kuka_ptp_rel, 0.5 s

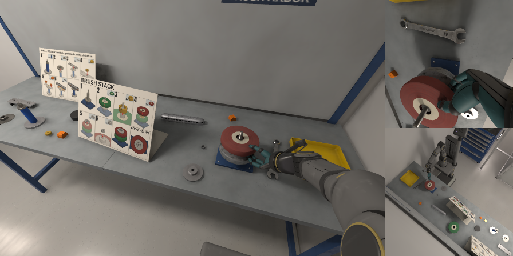R joints 4 0 -4 131 67 40 75, 477 80 126, 68 72 -12, -8 -9 -99, 23, tips 13 22 104, 17 57 104, 3 57 104. Torso joints 526. Base. Head 16 43. Camera 19 181 624, 71 20 -68, 27 -96 0

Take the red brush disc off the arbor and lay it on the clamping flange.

PTP_REL {A1 1.69, A2 1.52, A3 -1.43, A4 3.65, A5 15.87, A6 5.99, A7 -16.95}
GRIP(7.6)
